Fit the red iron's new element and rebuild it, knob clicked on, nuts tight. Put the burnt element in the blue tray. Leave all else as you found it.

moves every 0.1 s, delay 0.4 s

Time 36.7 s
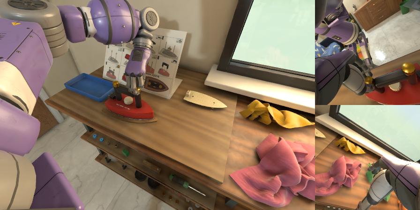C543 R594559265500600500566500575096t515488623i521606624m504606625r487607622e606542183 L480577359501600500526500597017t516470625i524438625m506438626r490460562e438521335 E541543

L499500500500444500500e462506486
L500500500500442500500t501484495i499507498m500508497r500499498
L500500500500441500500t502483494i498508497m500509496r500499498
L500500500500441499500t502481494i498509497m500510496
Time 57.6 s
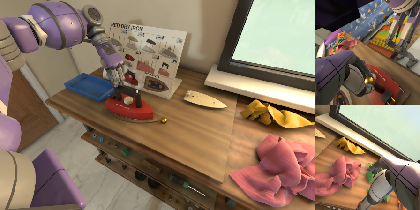C543 R594559265500600500566500575096t515488623i521606624m504606625r487607622e606543184 L458577371500600500429500570016t514471624i523439625m505440626r490457556e415526325 E541543

L499501500500459500500t504482495i499509497
L499501500500447500500t504481494m500510496
L499500500500445500500i498509497
L499500500500444499500
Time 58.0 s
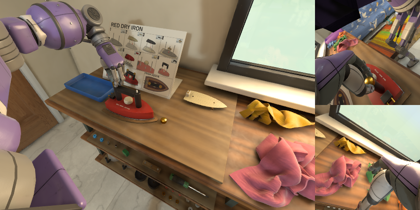C543 R594559265500600500566500575096t515488623i521606624m504606625r487607622e606543184 L458577371500600500426500567017t515471624i524439625m506440626r490457556e414526325 E541543

L498500500501445499500e472518463
L498500499501446499500
L499501500500446499500t503483495m500510495
L499501500500447499500e491503485
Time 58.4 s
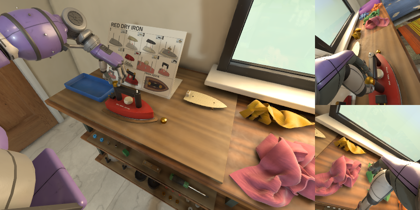C543 R594559265500600500566500575096t515488623i521606624m504606625r487607622e606543184 L459577371499600500400499502016t515471624i524439625m506439626r490457556e401531314 E541543

L499500499500447500500
L500500499500447500500
L500501500500446500500
L500500500501445500500
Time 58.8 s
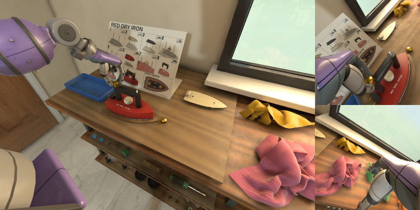C543 R594559265500600500566500575096t515488623i521606624m504606625r487607622e606543184 L458577371500600499426499433016t516470624i524438625m506439626r490457556e392536302 E541543

L500500500500445500500
L500500500500445501500
L500500500500444501500
Re500501500 L500500500500445501500e539486536
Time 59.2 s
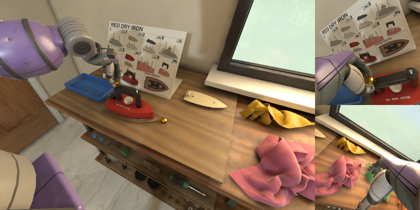C543 R594559265500600500566500575096t515488623i521606624m504606625r487607622e606543184 L458577371500600499491499400017t516470624i524438625m506439625r490457556e392534303 E541543

L500500500500446501500
L500500500500448501500e537486525
Re500498499 L500501500500448501500t502483495m499508497e536480521
L500500500500462501500t501492498i499504499m500504499e526479513
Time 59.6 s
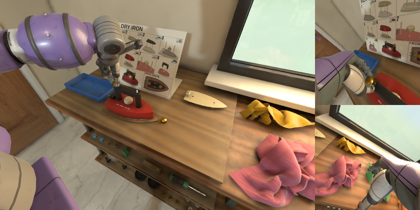C543 R594559265500600500566500575096t515488623i521606624m504606625r487607622e606543184 L458577371501600500564499423017t516471624i524439625m506439625r490457556e404530317 E541543

Lt501500500i500499500m501500500
Lt501501500m501499500
L500500500500501500500t501501500i500498500m500498500
L500500501500516500500t500501500i500498500m499498500
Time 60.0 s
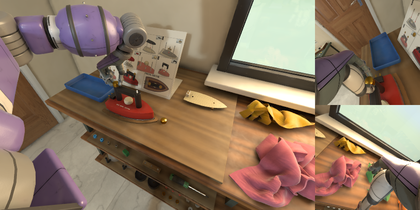C543 R594560265500600500566500575096t515488623i521606624m504606625r487607622e606543184 L458577371500600500599500485017t515471624i524439625m506440625r490457556e419523328 E541543

L500501501499538500500t500503500i500496500m500497500
L500501500499553500500t500506500i500493500m500491499r500502504
L500500499500557499500m500492500r500501505
L500499500501558499500t500501500m500495500r500501505
